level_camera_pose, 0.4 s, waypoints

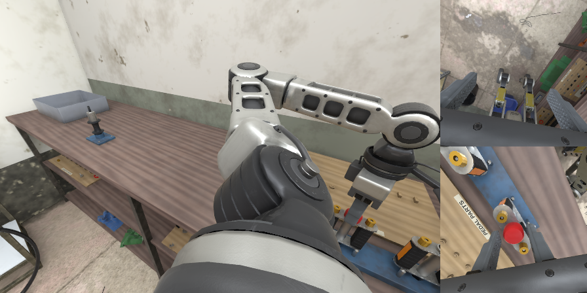R 297 325 254, 0 100 0, -77 0 -64, 41. L -426 100 -84, 0 100 0, 27 0 96, 110. Base. Head -74 32. Camera 457, 0 52 85, 100 0 0
R574581314500600500423500436041 L393525229500600500527500596110 B500500500 E500500

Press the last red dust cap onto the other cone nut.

R574577314500600500423500436041 E501500
